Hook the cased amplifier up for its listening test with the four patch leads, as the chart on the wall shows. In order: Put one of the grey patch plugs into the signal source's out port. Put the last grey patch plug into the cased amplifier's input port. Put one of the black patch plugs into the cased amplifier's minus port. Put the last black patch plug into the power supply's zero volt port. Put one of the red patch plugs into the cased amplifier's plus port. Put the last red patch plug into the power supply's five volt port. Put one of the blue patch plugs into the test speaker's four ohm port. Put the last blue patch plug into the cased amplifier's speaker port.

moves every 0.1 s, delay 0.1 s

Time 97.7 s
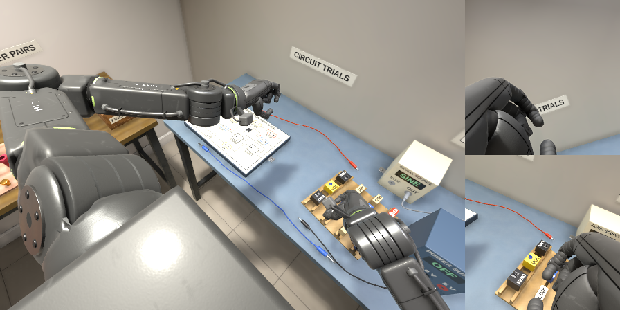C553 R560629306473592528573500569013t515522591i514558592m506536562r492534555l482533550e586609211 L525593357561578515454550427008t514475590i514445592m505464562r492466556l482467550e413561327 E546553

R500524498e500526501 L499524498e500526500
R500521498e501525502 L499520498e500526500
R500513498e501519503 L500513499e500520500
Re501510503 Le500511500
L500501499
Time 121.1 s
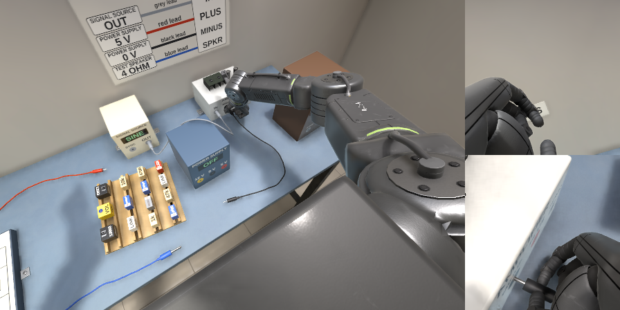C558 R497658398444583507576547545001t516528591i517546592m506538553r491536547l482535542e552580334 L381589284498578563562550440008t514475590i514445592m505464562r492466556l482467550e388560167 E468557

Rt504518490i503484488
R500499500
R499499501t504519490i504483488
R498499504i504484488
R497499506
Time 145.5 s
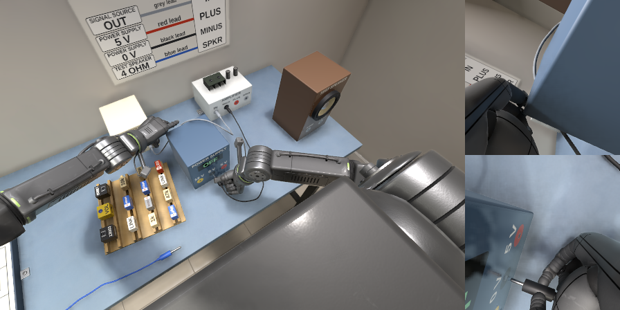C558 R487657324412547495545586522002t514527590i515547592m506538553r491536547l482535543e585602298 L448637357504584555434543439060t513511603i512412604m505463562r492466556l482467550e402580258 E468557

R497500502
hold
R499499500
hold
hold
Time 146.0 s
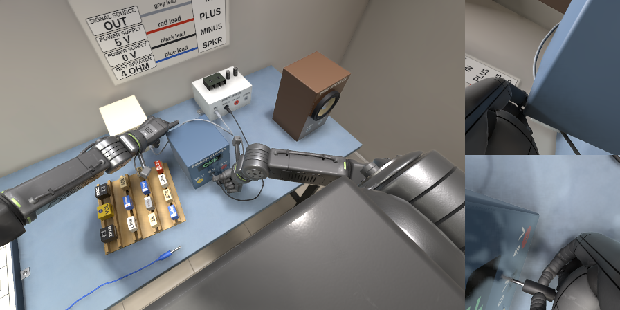C558 R486658325412547495545586522002t514527590i515547592m506538553r491536547l482535543e583603298 L448638357504584555434543439060t513511603i512412604m505463562r492466556l482467550e402580258 E468557

hold
hold
R499499499
hold
hold
hold
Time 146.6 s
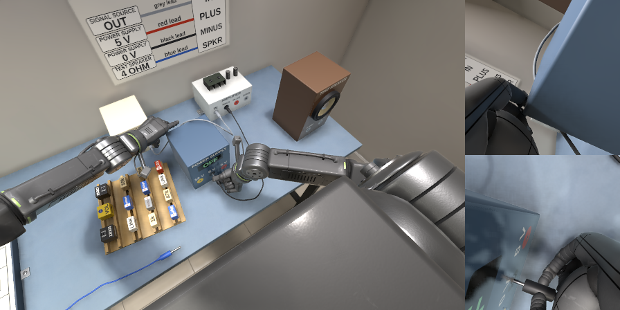C558 R486658325412547495545586522002t514527590i515547592m506538553r491536547l482535543e583603298 L448638357504584555434543439060t513511603i512412604m505463562r492466556l482467550e402580258 E468557

hold
Rt502508497i502492496 L501499497
Rt502509496i502491495 L502499496
R499499500 L502499495
R498499501t502511495i501489494 L502499495
R496499503t502513494i500488492
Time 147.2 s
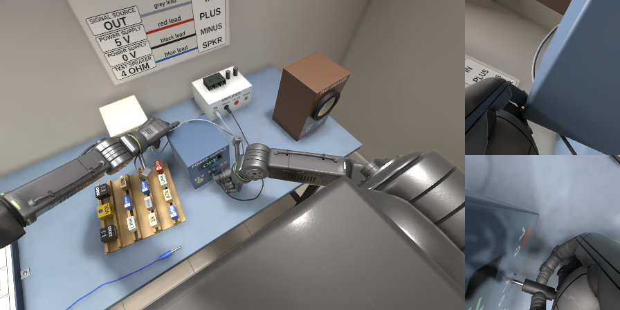C558 R486658325412547495545586522002t514528590i517546592m506538553r491536547l482535543e583603298 L449637356504584555434543439060t513511603i512412604m505463562r492466556l482467550e401581257 E468557

R495499505t503514493i502486491 L501500497
R494499506t503516492i503485490 L501501497
R493498508t504518490i504484488 L502501497
R493498508i504483488 L502501497
R492497508 L502501497
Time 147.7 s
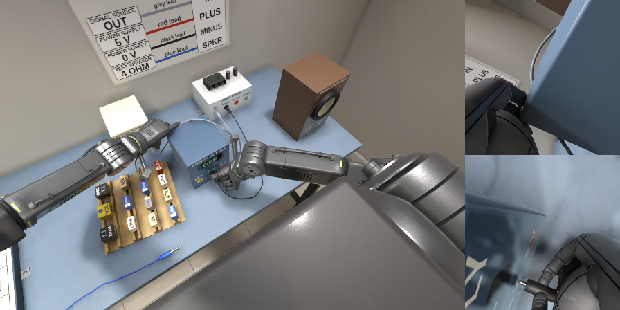C558 R484658327412547495545586522001t513529590i515547592m506538553r491536547l482535543e581604299 L449638356504584555434543439061t513511603i511412604m505463562r492466556l482467550e401582257 E468557

R493497508 L502502497i503498500
R493498507
Li504499500
hold
Li505501501
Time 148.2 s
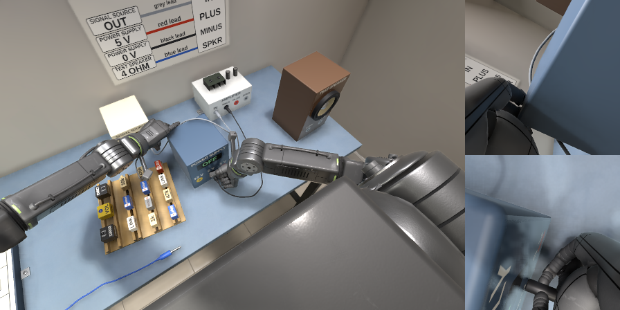C558 R483657329412548495545586522001t512529589i515547592m506538553r491536547l482535543e580605300 L449638355504584554435543438061t513511603i510410603m505463562r492466556l482467550e401582256 E468557

R496498503 Li506501501
hold
Li507501501
L503500497
Li507501501
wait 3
Li507501501
hold
Li507502501
R496498503 L504501496i507503501
R495498504 Li507504501
Li507504501
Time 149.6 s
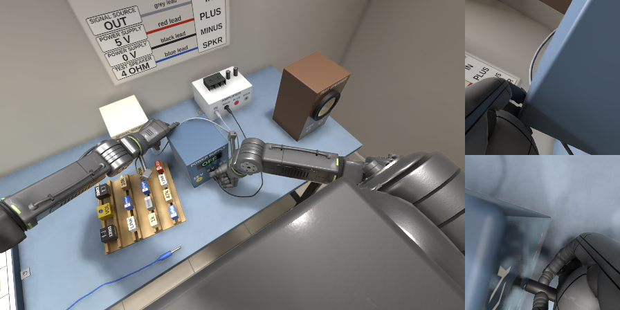C558 R483657329412548495545586522001t512529589i515547592m506538553r491536547l482535543e580605300 L449638355504584554435544438060t513511603i512412604m505463562r492466556l482467550e401582256 E468557

Li507504502
Li507505502
Li507506502
Li507507502
Li507506502
Li507506502
Li507507502
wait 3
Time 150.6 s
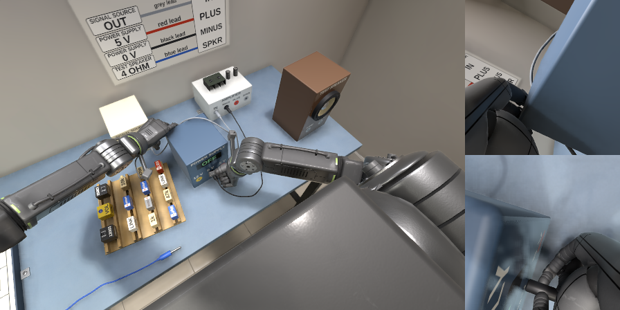C558 R483657329412548495546586522001t512529589i515547592m506538553r491536547l482535543e580605300 L449638356505584554436544437057t513511603i513420606m505463562r492466556l482467550e401582256 E468557

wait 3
R498498499t504515492i503485490 L503502497
R499498497t502507497i502493496 L502501499
R500498496t500499500i500499500 L501501500
Ri500501500 L501501500
Rt499498500i499501500 L501501500
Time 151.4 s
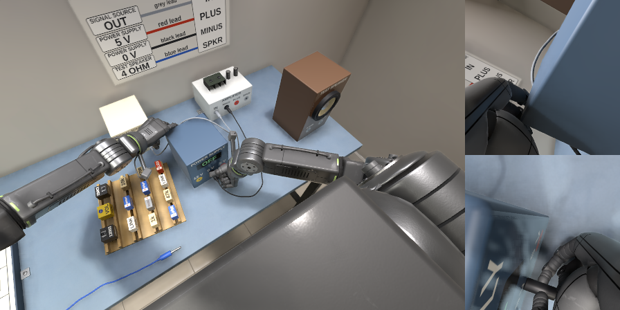C558 R483657329412547495545586522002t513528590i516549592m506538553r491536547l482535543e580605300 L448637356505584554435544438056t513511603i516422606m505463562r492466556l482467550e401581256 E468557

Rt499497500i499501499 L500501500i505503501
Rt500495500i499504499 L500501501i503502501
R500499499t501496500i499505499m500499504r500499504l500499503 L499500501
R505495498t502499501i499505500m500500505r500499503 L499494501i501502500
R511490498i500502500m500500505r500498505l501498505 L499486501i500502500
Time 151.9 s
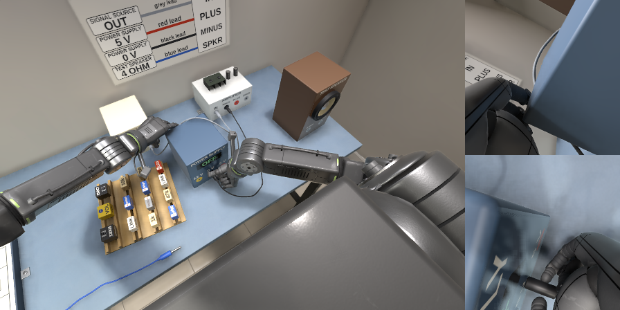C558 R483657329412547495545586522010t513524589i515554591m506537555r491535549l482534545e580605300 L448637357505584555434544439056t513511603i519422607m505463562r492466556l482467550e402580258 E468557

R519483496m500500505r500499504l501499503 L499475501i499500500
R525479495t501500500i500499500r500499504l500500502 L499466501i496492499
R524478494m499499504r500500502l500500501 L499466500i495489497
R520482495r500500502l500500501 L499471500i495491497
R512489497 L499482499
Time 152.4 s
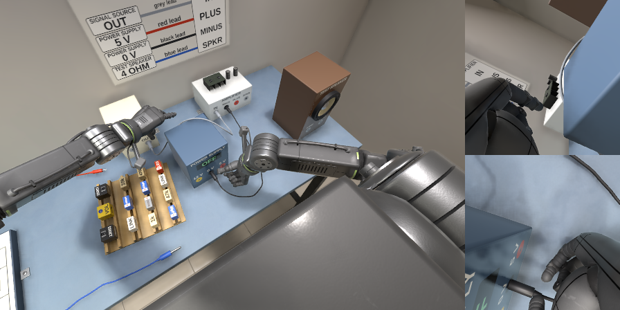C558 R491650327412547495545586522009t514524590i515555591m505537562r491534554l482533549e588598300 L448626358504584555434543439059t513511603i515415605m505463562r492466556l482467550e399573258 E468557

Rl501500501
hold
R500499498
hold
hold
hold
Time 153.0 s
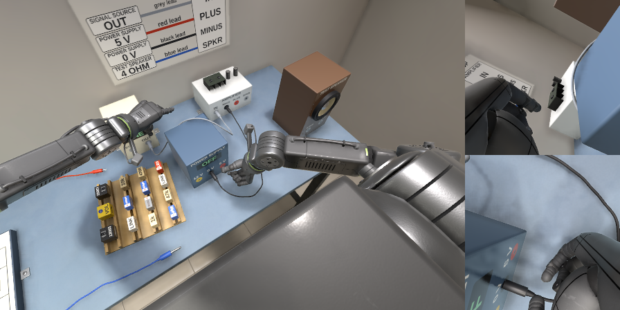C558 R493648327412547495545586522009t514524590i515555591m505536562r491534556l482533550e591594300 L448623358504584555434543439059t513511603i513415605m505463562r492466556l482467550e397570258 E468557

hold
hold
L500499499
hold
hold
hold
hold
Li500496499
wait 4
R502494500502499498500t500497500i500503500 L494497493
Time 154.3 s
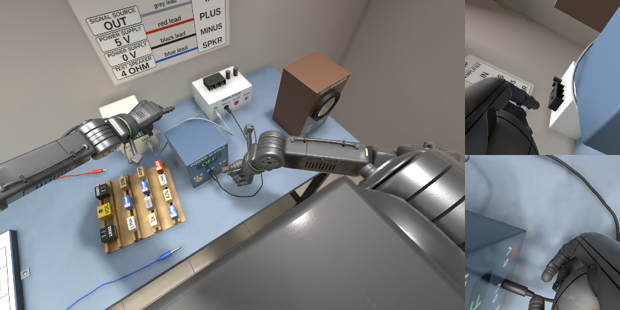C558 R493648327412547495545586522009t514524590i515555591m505536562r491534556l482533550e591595300 L448623358504584555434543439061t513511603i513411604m505463562r492466556l482467550e397570258 E468557

R503488502505497496500 L487494486
R505480505509494493500 L475490476
R506473506513492490500 L465487467
R506467509517489487500e498486518 L459485461
R506463511519488484500 L459485460
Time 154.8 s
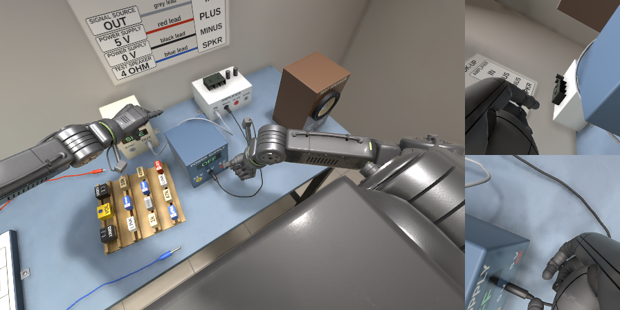C558 R496640329418557494551577538013t514521590i515558591m505537563r491534556l482533550e591591304 L437619349504583555434543439061t513511603i513411604m505463562r492466556l482467550e388565249 E468557

R503463517520487483500 L466487466
R498465523519488484500e484479533 L475490475
R491468531516489487500e479465544 L485494485
R486469540513492489500e475456548
R481470548510494492500e472461542
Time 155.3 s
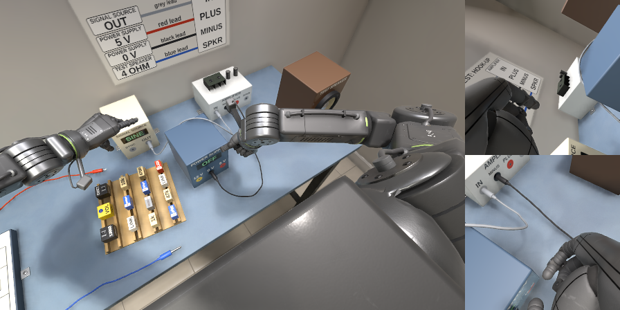C558 R495628338432573498557554562013t514521590i515558591m505537563r491534556l482533550e587584315 L427615339504583555434543439061t513511603i513411604m505463562r492466556l482467550e382558240 E468557

R477470552508496494500e470470534
R477473549506496496500e470480526
R479477542505497496500e473484521
R484482531e479485516
R488487522503499498500e484487512
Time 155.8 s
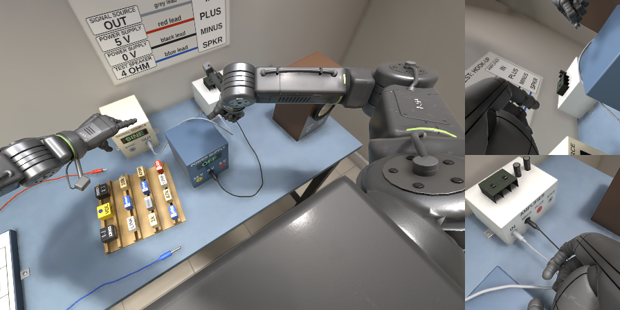C558 R486617360439579501557542571013t514521590i515558591m505537563r491534556l482533550e574570330 L427615339504584555434543439061t513511603i513411604m505463562r492466556l482467550e382558239 E468557

R494492512
R497496505
hold
hold
hold
B501503503
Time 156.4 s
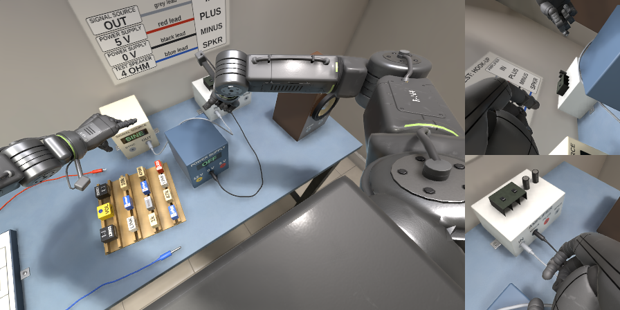C558 R484615363440580502557541572013t514521590i515558591m505537563r491534556l482533550e572568332 L427615339504584555434543439061t513511603i513411604m505463562r492466556l482467550e382558239 E468557

B502513511
L499500498 B503526523
B504540534
B506550544
B507558550
